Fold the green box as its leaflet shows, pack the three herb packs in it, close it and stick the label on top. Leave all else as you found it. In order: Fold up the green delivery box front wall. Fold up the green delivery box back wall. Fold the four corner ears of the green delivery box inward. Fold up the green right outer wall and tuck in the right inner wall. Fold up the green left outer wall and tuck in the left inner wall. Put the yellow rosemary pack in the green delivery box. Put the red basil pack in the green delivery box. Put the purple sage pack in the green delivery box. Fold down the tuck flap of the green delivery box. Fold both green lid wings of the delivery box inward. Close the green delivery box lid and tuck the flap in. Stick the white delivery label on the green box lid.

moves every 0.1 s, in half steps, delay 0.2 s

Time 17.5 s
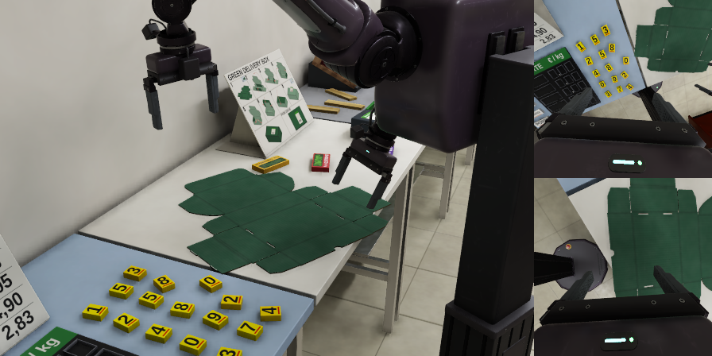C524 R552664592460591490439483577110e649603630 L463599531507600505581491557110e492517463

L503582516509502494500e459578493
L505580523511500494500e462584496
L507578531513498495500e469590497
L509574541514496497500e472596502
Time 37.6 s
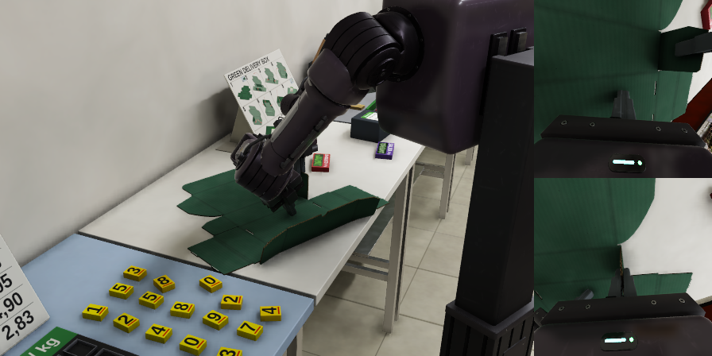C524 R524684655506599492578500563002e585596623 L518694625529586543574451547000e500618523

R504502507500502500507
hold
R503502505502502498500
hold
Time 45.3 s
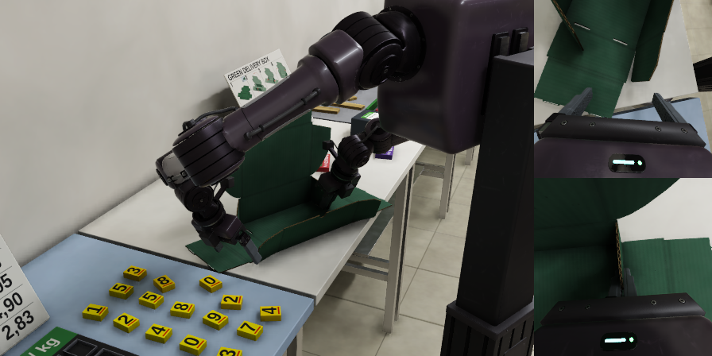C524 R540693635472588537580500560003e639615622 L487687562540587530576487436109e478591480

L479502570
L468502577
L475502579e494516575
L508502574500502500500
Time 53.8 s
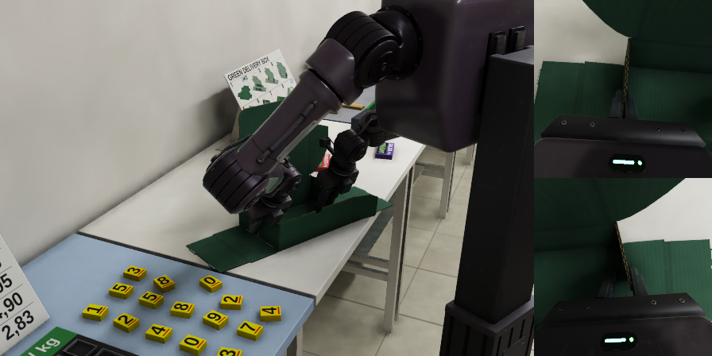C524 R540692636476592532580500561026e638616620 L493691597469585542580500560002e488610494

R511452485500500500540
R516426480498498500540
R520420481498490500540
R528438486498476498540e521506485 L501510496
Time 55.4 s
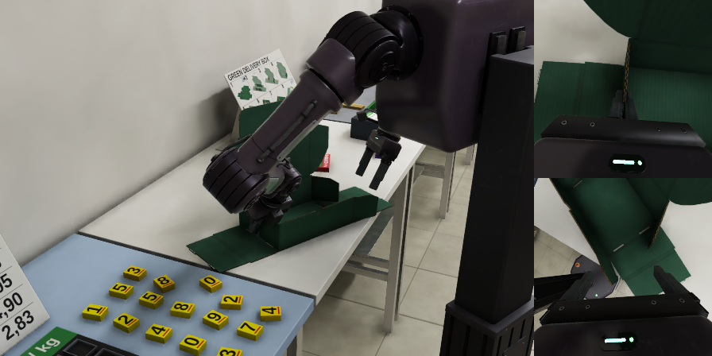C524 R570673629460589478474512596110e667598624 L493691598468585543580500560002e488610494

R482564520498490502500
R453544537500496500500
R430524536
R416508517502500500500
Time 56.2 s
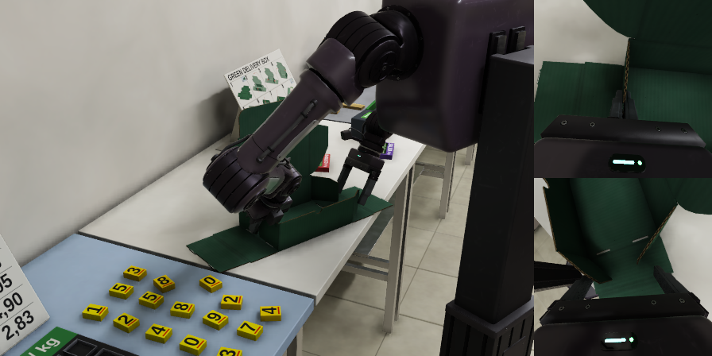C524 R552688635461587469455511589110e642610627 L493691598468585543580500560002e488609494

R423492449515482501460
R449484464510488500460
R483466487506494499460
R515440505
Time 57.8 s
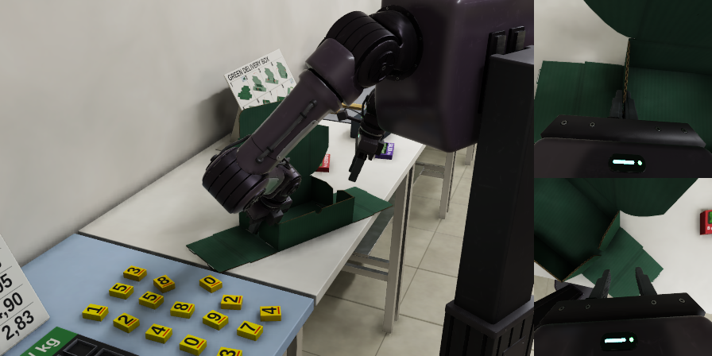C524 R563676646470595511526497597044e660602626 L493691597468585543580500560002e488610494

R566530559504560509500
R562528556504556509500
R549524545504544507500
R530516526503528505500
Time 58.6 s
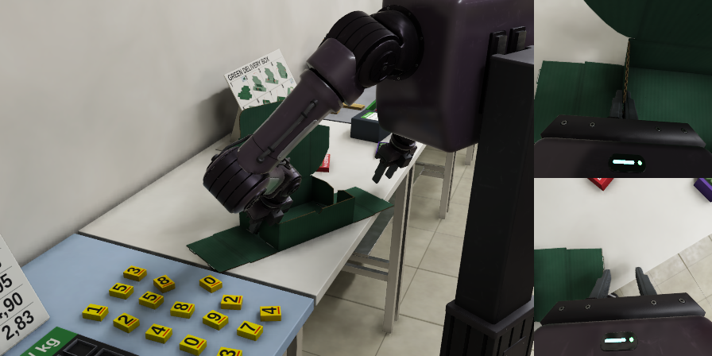C524 R585686666474590534579500561044e673597620 L493691597468585543580500560002e488610494

hold
R500498498500500500500
R501508494
R502522489500502500500 L501508496501500496500
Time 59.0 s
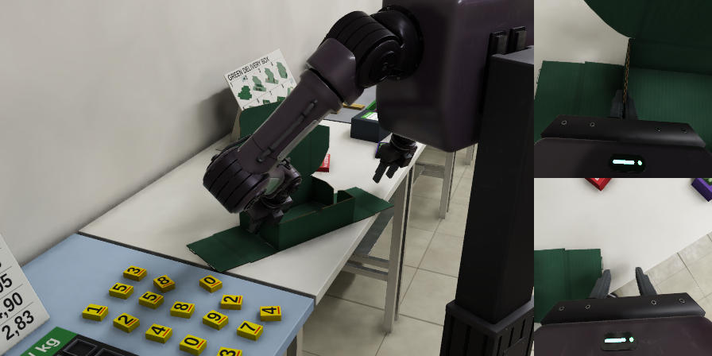C524 R585686666475591534580500561044e673597620 L493691598468585543580500560002e488610494

R499532486 L501508496503500493500
R497534484 L499508496505500493500
R492528481 L499508496505500493500
R486514483 L499508496503500493500
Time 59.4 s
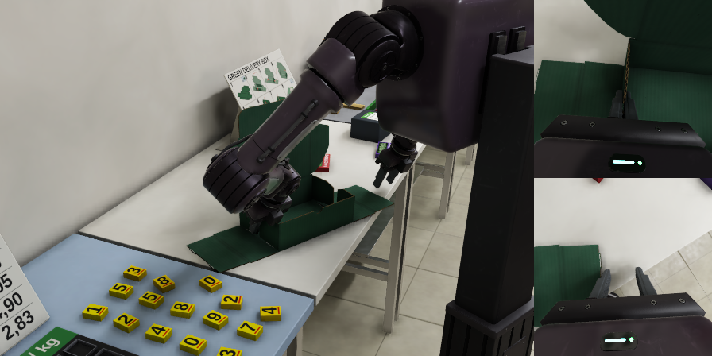C524 R585691664475591534580500560044e672600618 L493691597470585544580497560002e488609493

R485500487
R483492487
R482480485
R487468488
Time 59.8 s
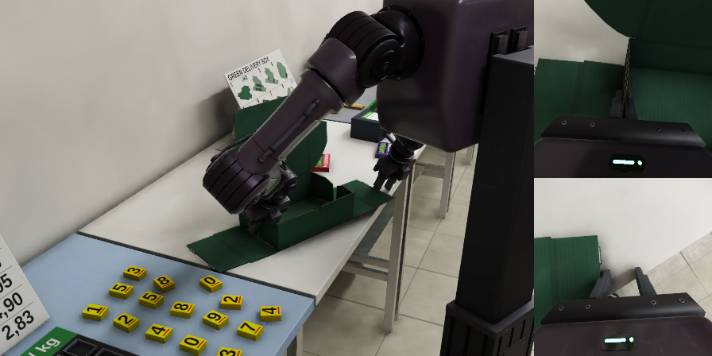C524 R583694662475591534580499560043e670602617 L492691597472585546580494560002e488609492

R487460487498500502500
R482458483497500505500
R475462479490500512516
R465472473482500522500
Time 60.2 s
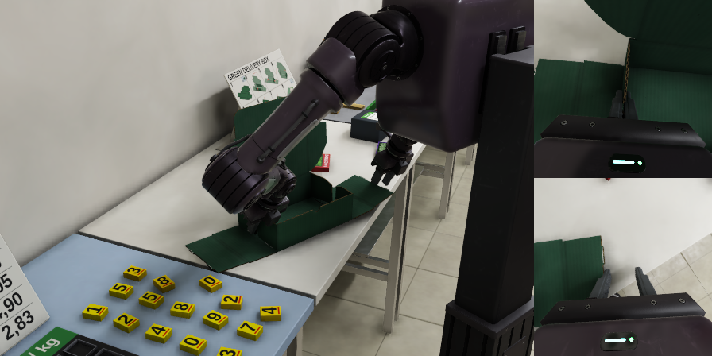C524 R581687660475591534580500559044e671600618 L492691597472585545580494560002e488609492

R463490469478500529500e508494498
R465506471473500537500 L508508498502500498500
R470512474470500539500 L508508498500500500500
R470512476470500541500 L508508500498500502500
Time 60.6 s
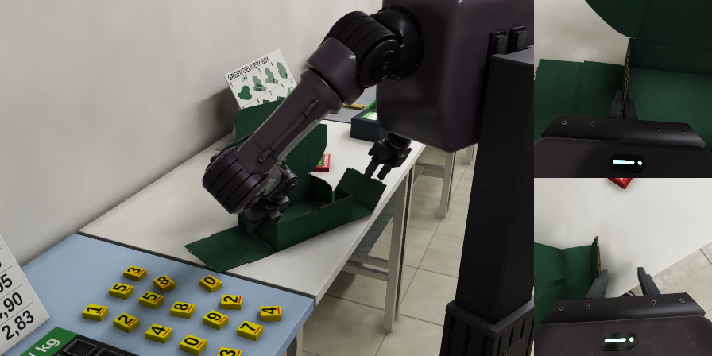C524 R574683655458588522578523558059e673599617 L492691597471585544580496560002e488609492

R468506474472500539500 L506508501498500502500
R465496471473498537500
R463492469476498532500 L506508501500500500500
R463496471478500529500
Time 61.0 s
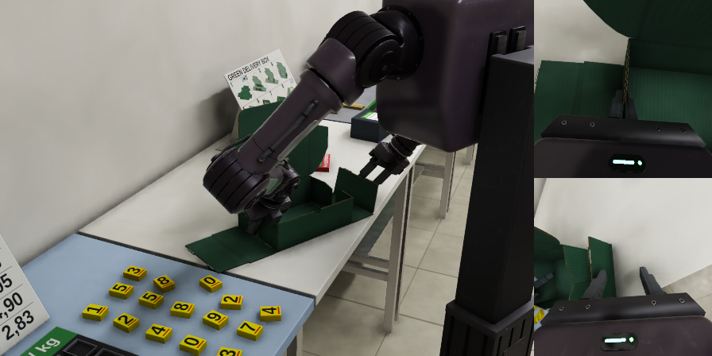C524 R567685650433574503566557548059e673602614 L492691597469585543580499560002e488610493

R465502473481500525500
R470506474486500520500
R472504477491500514500
R475500479
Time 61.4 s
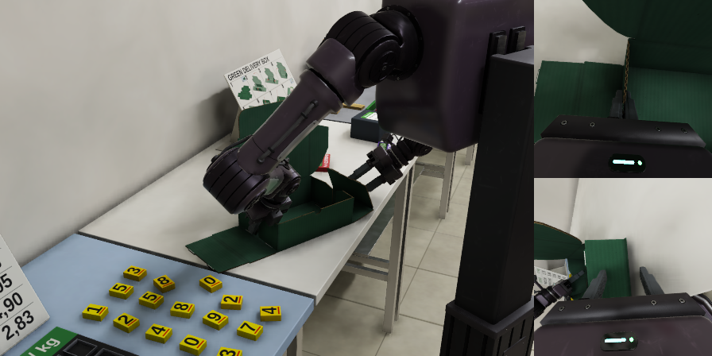C524 R559684644419558493552577538059e669608611 L492691597468585543580500560002e488610493

R478488482502500498500
R480474482508500490500
R478466482516500480500
R471464478520500471500
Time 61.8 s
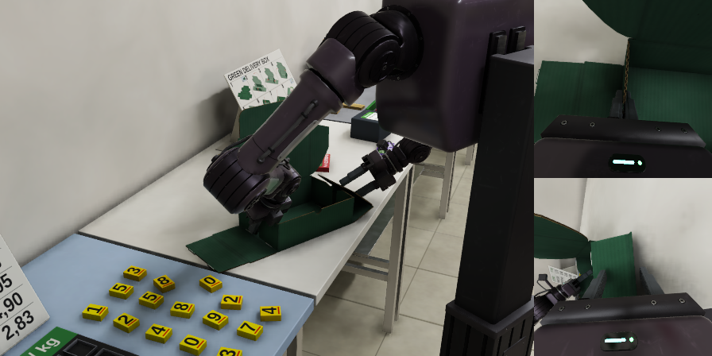C524 R554683640417556492549579537060e669609610 L492691597468585543580500560002e488610494

R463468471523498466482
R457476462525498466500 L506508499
R457486464529498463500
R465494473530500461500
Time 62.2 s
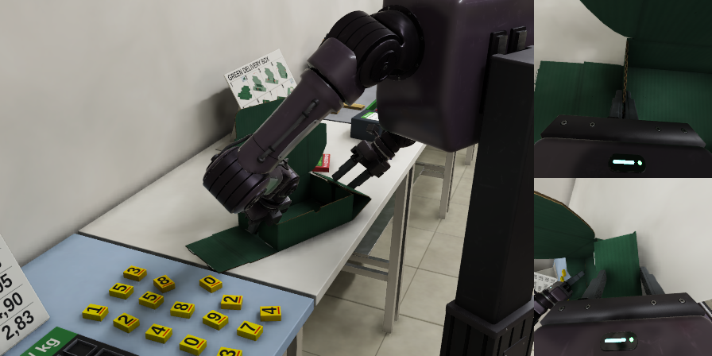C524 R548676636433574503565558548060e665610613 L492691597468585543580500560002e488610493

R473502481530500461500
R481514490530500461500e419526512
R485528497527500463500e423520513
R491536504524500468500
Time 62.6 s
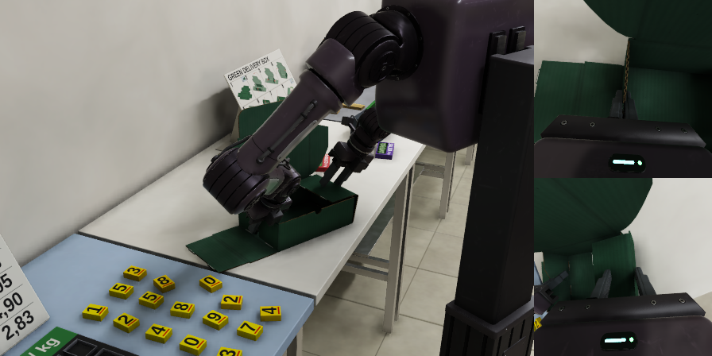C524 R541676631456588520578525558042e649617615 L492691597468585543580500560002e488610494

R494542510516500478500
R496550511
R501548512502500498500 L503508497
R504538509502500500500
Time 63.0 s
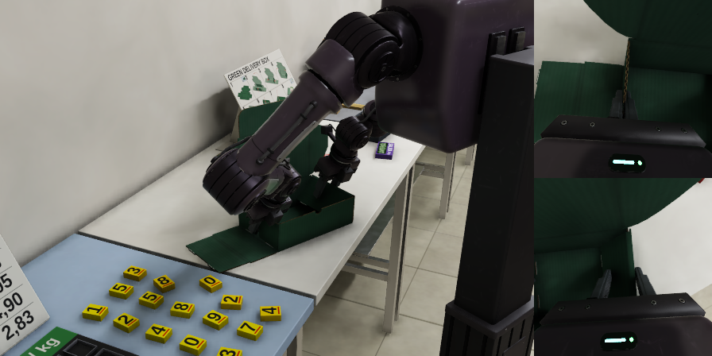C524 R539684632475591533580501560042e639618617 L492691597468585543580500560002e488610494

R503526505
hold
R503502503500500500460
R507500505500500500460
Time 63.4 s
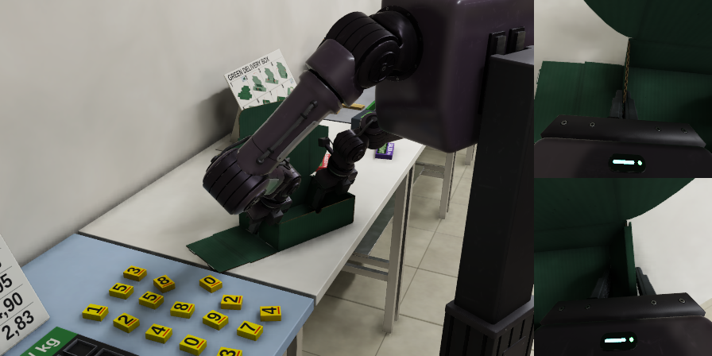C524 R539691633475591534580500559042e638617619 L493691597468585543580500560002e488610494

R512500508500500500460
R514500509
R512500510500500500463
hold
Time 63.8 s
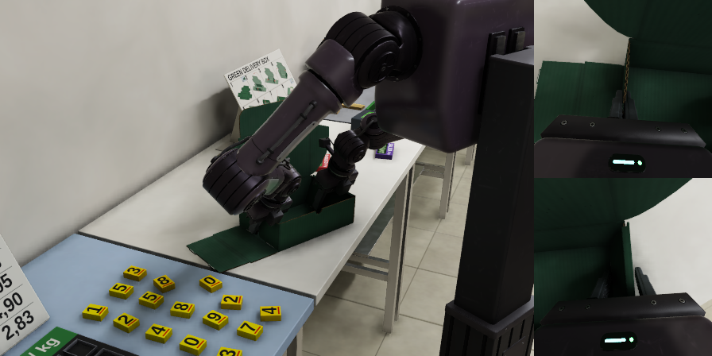C524 R539691634474591533580501560031e639617619 L493691598469585543580499560002e488610494

hold
hold
hold
hold
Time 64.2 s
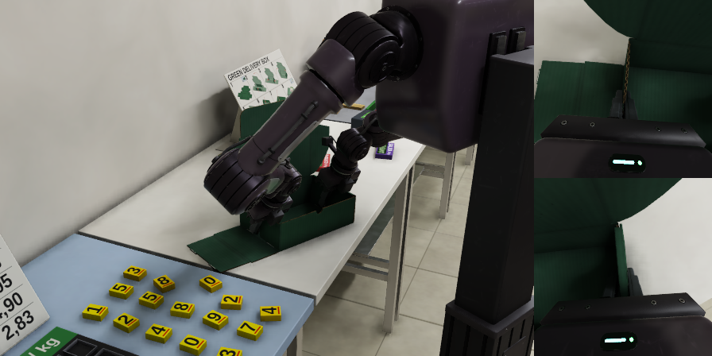C524 R541691635474591532581502559010e640617618 L493691598469585542580500560002e488610494

hold
hold
R500504498502500502508
hold
R500512498
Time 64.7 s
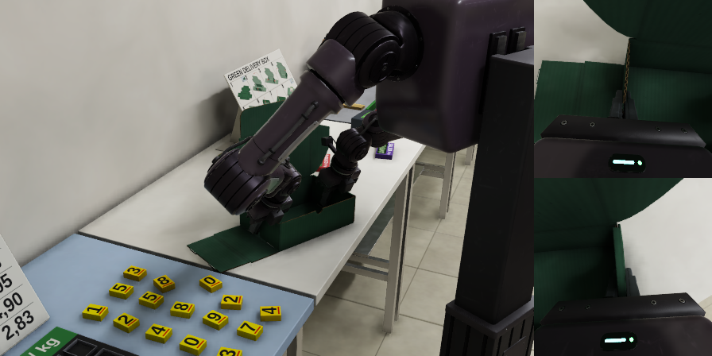C524 R541691635475591533580500560009e640617619 L493691597469585542580500560002e489610494

R500518498
R500526498502500502508
R500534498502500502510
R502538500500500500507
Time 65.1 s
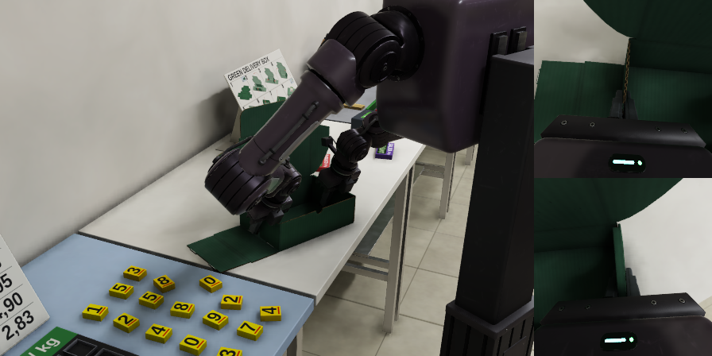C524 R541692635475591534580500560010e640617619 L493691597469585542580500560002e489610494

R502538500
R502538502
hold
hold
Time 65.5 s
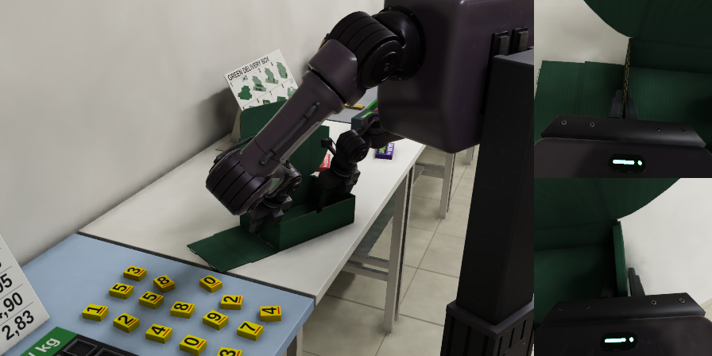C524 R541692635475592531580501560017e639618618 L493691597469585542580500560002e489610494

hold
hold
R501524504e500488516 L500506498502500502540
R500516502 L500506498502500502540
R498514502 L500506498502500502540
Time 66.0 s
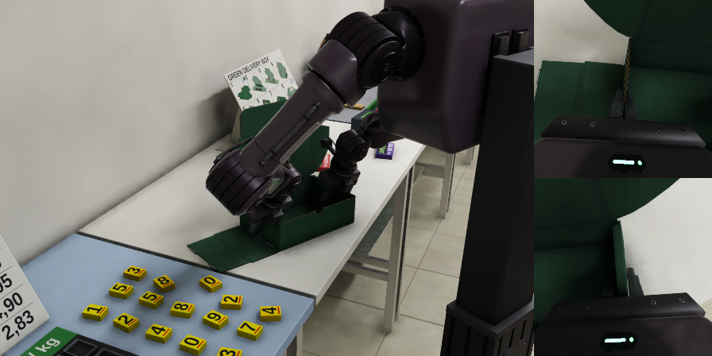C524 R541693635476592531580501560017e639618618 L493691597469585542580500560002e489610494

R498514502 L499504496502500502540
L504490491500500502533
L509472484e488484484
L511440475502500500500e485476470
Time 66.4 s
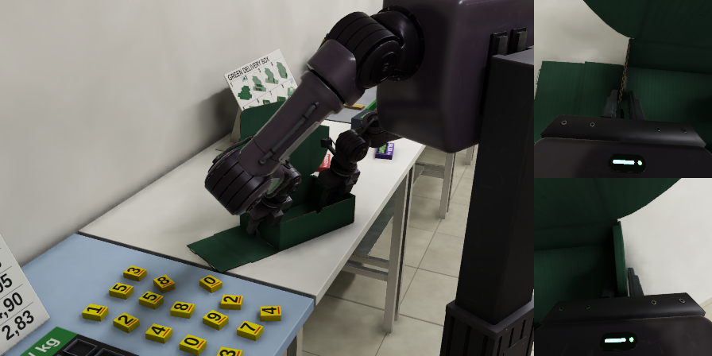C524 R541692635476592532580500560017e639617619 L493691597469585542580500560032e488610493

L509420467500500498500e491476459
L487426462493500495500e500484461
L456442457488502492500e501488469
R500510502 L430470450488502490500e492480471
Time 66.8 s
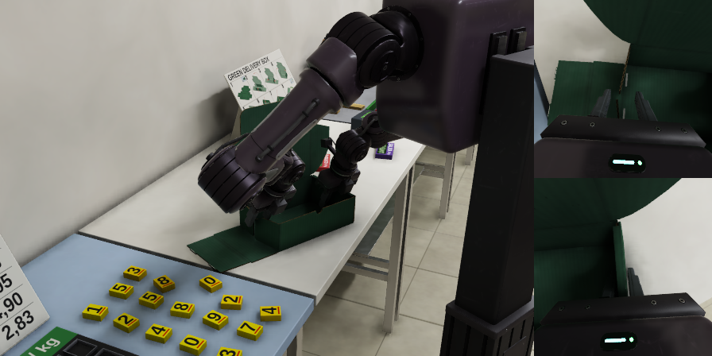C524 R541692635475591532580500560017e639617619 L495678591470586541580499560043e486605486

R500504502504502501483 L412500446490500492500e485468470
R500500500 L408522447493500495500e484460467
R500498500 L410534446e486458466
L412540446
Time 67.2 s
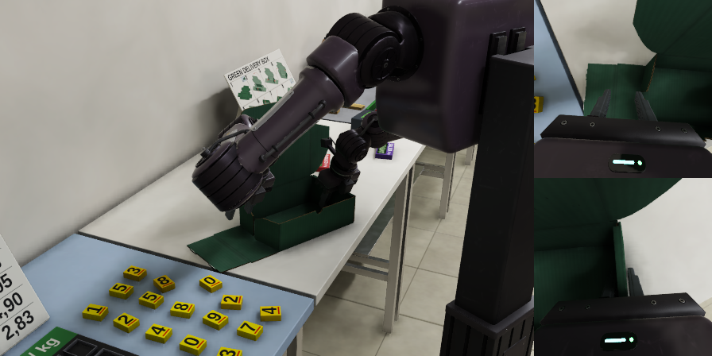C524 R541692635476591533580500560017e640617619 L478674580475590535581499559043e484599479

L415540447
L425534455
L438528462
L462516478
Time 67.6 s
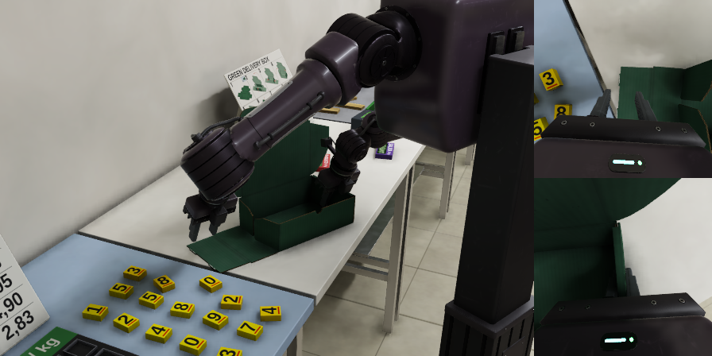C524 R541692635476591533580500560009e640617619 L458682569476591534581500559043e482592473

L485506489
hold
L502500498
hold
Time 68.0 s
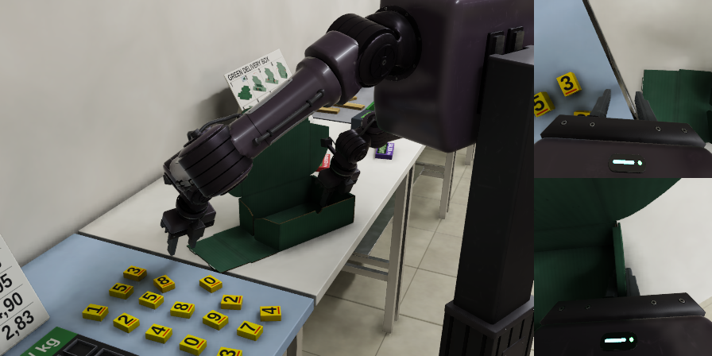C524 R541692635476591533580500560009e640617619 L451686565476591534581500559043e482591472

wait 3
L504498499
L508496498
L507496496
hold
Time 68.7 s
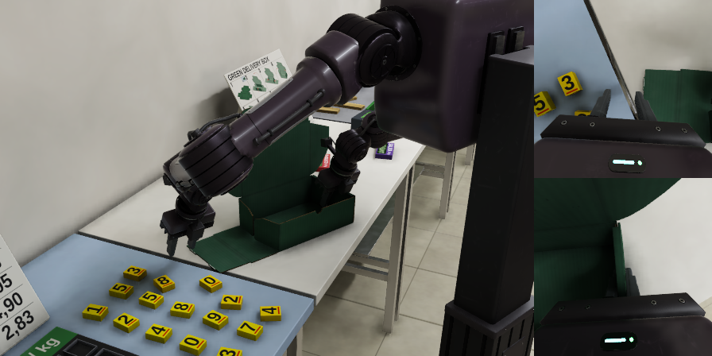C524 R541692635476591533580500560009e640617619 L451686565475591534581500559043e482591472

hold
L504498499
hold
R500500500501500504500 L504504499
L506520501500498500500
R502498500499500506500 L511532504
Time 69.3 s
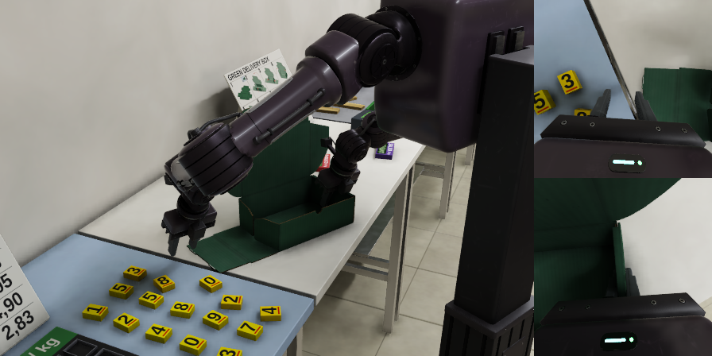C524 R541692635476591533580500560009e640617619 L452686564475591534581500559043e482591472

R502498500496500511500 L514536507
R502498500496500509500 L518528508
R502500500497500507500 L521514512
L517498511
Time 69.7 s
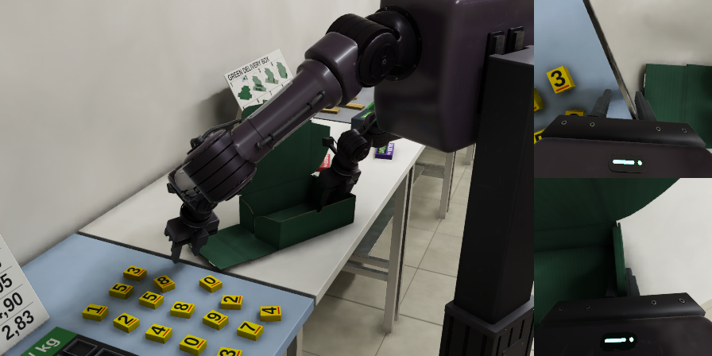C524 R541692635472591531580505560009e642616619 L454693565475591534580500560043e484596474

L514486509
L516476509
L517468511
L519462512503500497500
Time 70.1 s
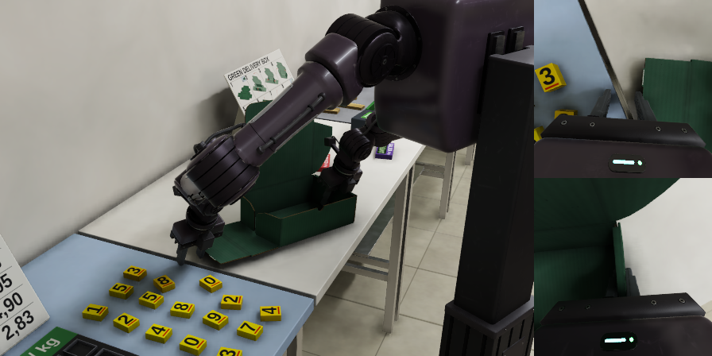C524 R542692636472591530580505559009e642616619 L456692567475591533580500560043e484596474

R497498497499500506500 L522458516505500495500
L529462520510500488517
R495498497 L539474526516502478500
R495498497499500506500 L541490528522502471500e499494494
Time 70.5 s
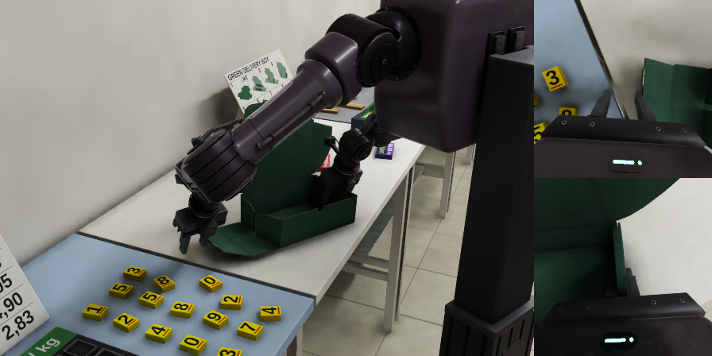C524 R542692636472591531580505559009e642616619 L458684569477591535580497560043e483593473

R495498497501500504500 L538504524529500463500
R495498495502500502500 L534512523530500461500
R495498495502500502500 L534514523530500461500
R495498497502500502500 L534506525531500463500
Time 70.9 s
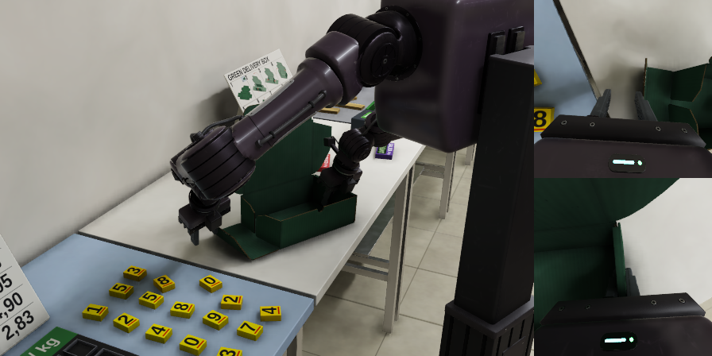C524 R542692636474591532580502560009e641616619 L466683574499586551575467557046e484593471

R495500495502500502500 L543496529529500465500
R497500497502500502500 L541490528526500468500
L539494526522500471500
L536500525519500475500
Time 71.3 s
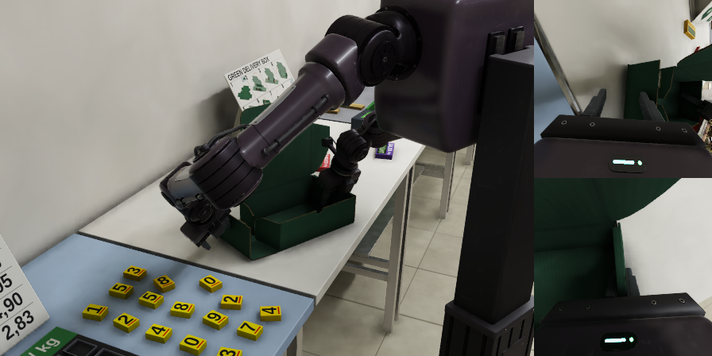C524 R541692635476591533580500560009e640617619 L473684580521570569561436546060e487598473

L534506523514500480500
L529504522510500488500
L527496519
L524486517498500502500
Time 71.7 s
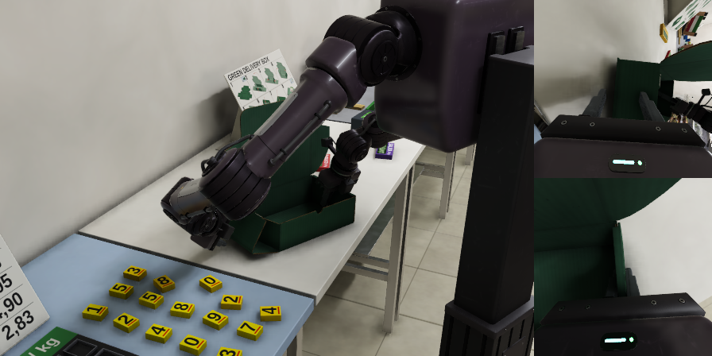C524 R541692635476591533580500560009e640617619 L480684585532555577548421537059e490604476

L522474516492500512500
L524466517484502522500
L534464523477502528500
L539468526474500532482
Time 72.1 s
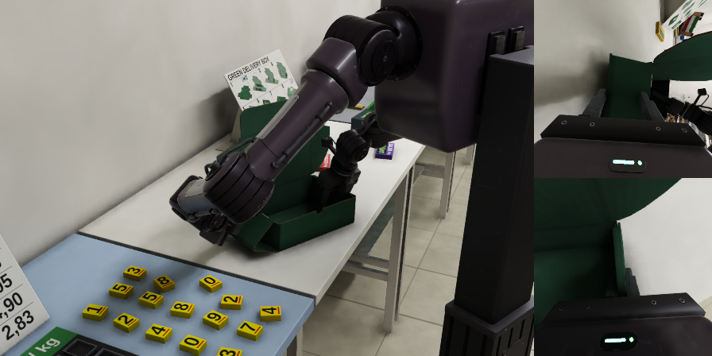C524 R541692635476591533580500560009e640617619 L485681588529559575552424540060e489603474

L536480525473500537500
L534488525470500539500
L534494523470500541500
L527502521470500541500
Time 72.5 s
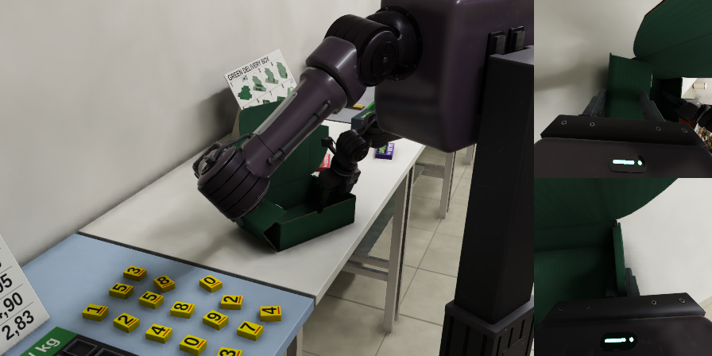C524 R541692635476591533580500560009e640617619 L492675594512578561568449552060e488604479

L516514517468500540500e505534577
L507524513471500537500
L498534511478500531500
L493544508484500520500
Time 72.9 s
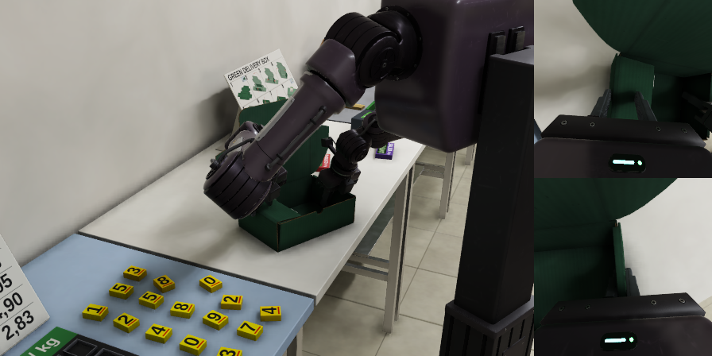C524 R541692635476591533581500559009e640617619 L497677598486590542579484559042e490611494

L491552506
L491552504498500502500
L492538500
L494524499
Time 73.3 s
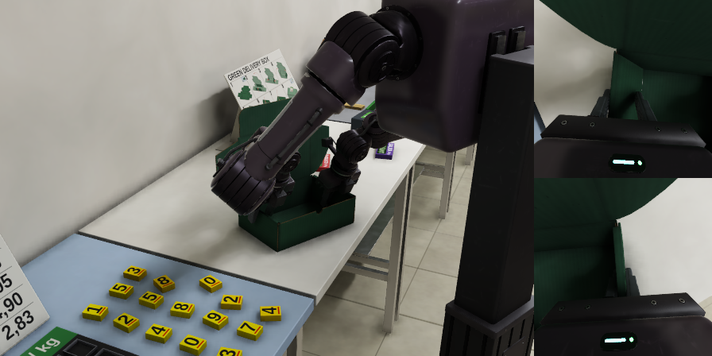C524 R541692635476591533581500559009e640617619 L496687600476591534580499560042e491613500

hold
L497502497500500502460
L492498493500500502460
L490498490500500500460
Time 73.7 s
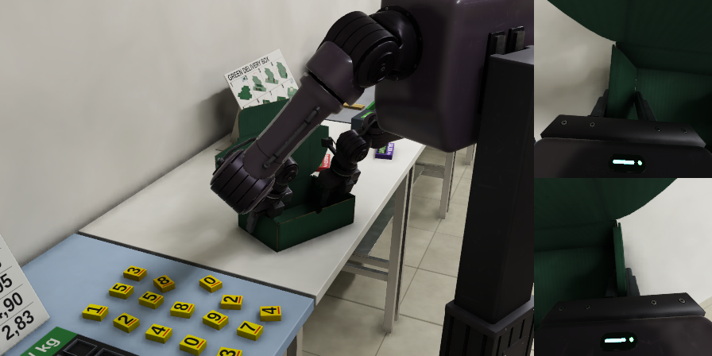C524 R541692635475591533581500559009e640617619 L495691601475591534580499560042e491613500

L488498490
L490498492500500500462
hold
hold
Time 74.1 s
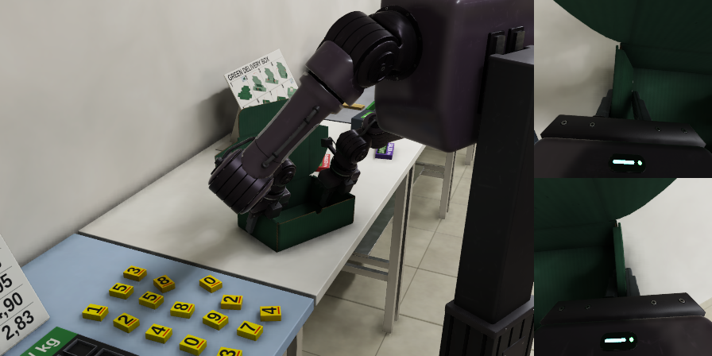C524 R541692635475591533580501559009e640617619 L493691600476591535580498560025e490612498

hold
hold
hold
hold
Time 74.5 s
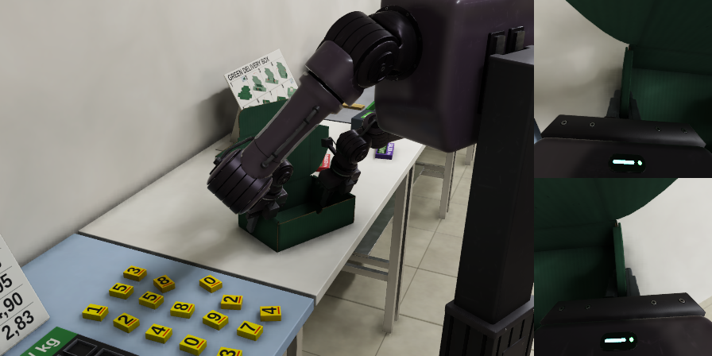C524 R541692635475591533580500559009e640617619 L492691599475591534580500560008e490612498

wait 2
L504500501500498500508
L504502501
L504508501
L504516501
L504524499500500500508
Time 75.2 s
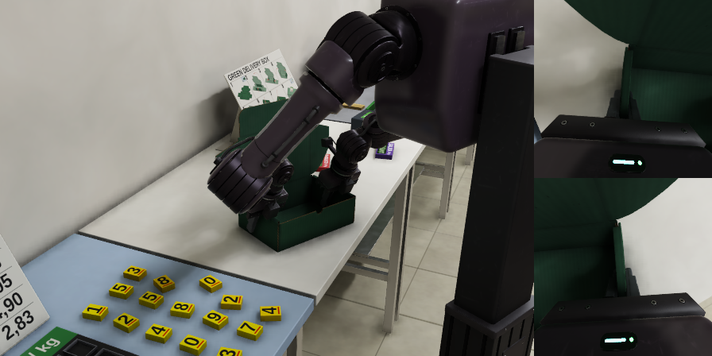C524 R541692635475591533580500560009e640617619 L492691599475591534580500560009e490612498

L504532499500500498510
L502534498500500500507
L500534498
L500534498502498502500
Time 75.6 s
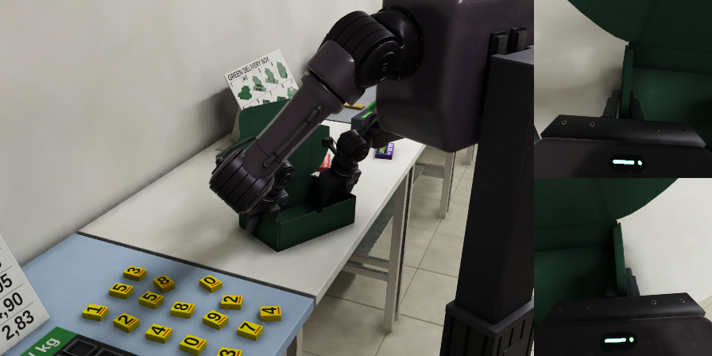C524 R542692635476591533581500559009e640617619 L492692599476591533580500560019e490612499

L500532498502498502500
hold
hold
hold
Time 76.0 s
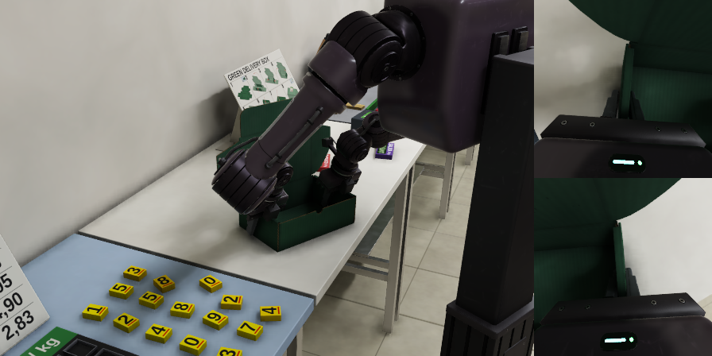C524 R542692635476591533581500559009e639617619 L493693599477592533580499560017e491613500

hold
L500512498e491492498
R494498501 L498498500
R491498504 L497492505
R490500508 L494492510
